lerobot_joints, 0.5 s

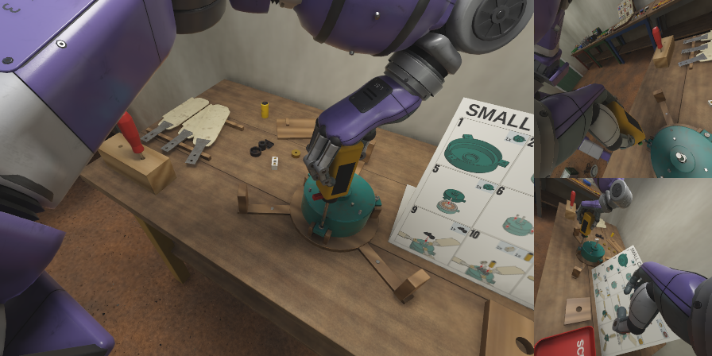R joints 102 75 -43 99 108 -88 -26, 463 -332 321, 0 0 -100, 61 79 0, 16, tips 17 25 106, 17 69 108, 6 44 74, -10 40 66. L joints 137 18 -109 85 122 -113 -158, 453 105 219, 1 -1 -100, 75 -67 2, 36, tips 15 -20 124, 20 -71 126, 4 -71 126, -12 -67 122. Torso joints 410. Base. Head 32 47. Camera 161 43 491, 58 36 -73, 53 -85 0
{"right_j1.pos": 101.6, "right_j2.pos": 75.0, "right_j3.pos": -43.1, "right_j4.pos": 98.5, "right_j5.pos": 108.2, "right_j6.pos": -88.4, "right_j7.pos": -25.6, "right_grip.pos": 16, "right_thumb_x.pos": 16.7, "right_thumb_y.pos": 25.3, "right_thumb_z.pos": 106.2, "right_index_x.pos": 17.3, "right_index_y.pos": 68.7, "right_index_z.pos": 107.9, "right_middle_x.pos": 6.3, "right_middle_y.pos": 43.5, "right_middle_z.pos": 74.0, "right_ring_x.pos": -9.9, "right_ring_y.pos": 40.5, "right_ring_z.pos": 66.0, "left_j1.pos": 136.6, "left_j2.pos": 18.3, "left_j3.pos": -109.4, "left_j4.pos": 85.2, "left_j5.pos": 122.1, "left_j6.pos": -112.7, "left_j7.pos": -158.5, "left_grip.pos": 38, "left_thumb_x.pos": 15.4, "left_thumb_y.pos": -19.8, "left_thumb_z.pos": 124.5, "left_index_x.pos": 20.3, "left_index_y.pos": -70.9, "left_index_z.pos": 125.9, "left_middle_x.pos": 3.8, "left_middle_y.pos": -71.3, "left_middle_z.pos": 125.6, "left_ring_x.pos": -11.9, "left_ring_y.pos": -67.2, "left_ring_z.pos": 121.7, "t1.pos": 410.5, "forward.pos": 0.0, "left.pos": 0.0, "turn_left.pos": 0.0, "pan.pos": 32.3, "tilt.pos": 46.9}

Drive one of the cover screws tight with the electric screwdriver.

{"right_j1.pos": 101.4, "right_j2.pos": 75.1, "right_j3.pos": -43.2, "right_j4.pos": 98.7, "right_j5.pos": 108.2, "right_j6.pos": -88.1, "right_j7.pos": -25.7, "right_grip.pos": 17, "right_thumb_x.pos": 16.6, "right_thumb_y.pos": 25.3, "right_thumb_z.pos": 106.1, "right_index_x.pos": 17.3, "right_index_y.pos": 68.6, "right_index_z.pos": 107.9, "right_middle_x.pos": 6.3, "right_middle_y.pos": 43.1, "right_middle_z.pos": 73.6, "right_ring_x.pos": -9.9, "right_ring_y.pos": 40.5, "right_ring_z.pos": 66.1, "left_j1.pos": 136.9, "left_j2.pos": 23.8, "left_j3.pos": -110.8, "left_j4.pos": 80.6, "left_j5.pos": 136.9, "left_j6.pos": -104.2, "left_j7.pos": -129.6, "left_grip.pos": 22, "left_thumb_x.pos": 15.2, "left_thumb_y.pos": -44.8, "left_thumb_z.pos": 118.5, "left_index_x.pos": 20.4, "left_index_y.pos": -55.9, "left_index_z.pos": 121.9, "left_middle_x.pos": 4.2, "left_middle_y.pos": -62.9, "left_middle_z.pos": 123.3, "left_ring_x.pos": -11.3, "left_ring_y.pos": -64.7, "left_ring_z.pos": 121.1, "t1.pos": 411.9, "forward.pos": 0.2, "left.pos": 0.1, "turn_left.pos": 0.0, "pan.pos": 32.3, "tilt.pos": 47.0}
